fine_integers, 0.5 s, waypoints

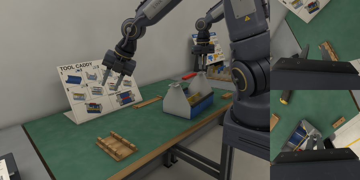R 440 -159 1043, -1 0 -100, -62 -79 1, 9. L 479 425 1068, 44 23 -87, -56 -68 -47, 38. Base. Camera -103 781 1253, 74 -60 -30, -65 -76 -6
44021,-15864,104342,29613,-10273,-178,949,47861,42477,106825,-25294,9699,-4737,3839,0,0,0

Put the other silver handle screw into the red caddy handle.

43957,-15869,103666,29606,-10265,-193,45,47833,42474,106835,-25282,9700,-4720,3839,3,-2,0
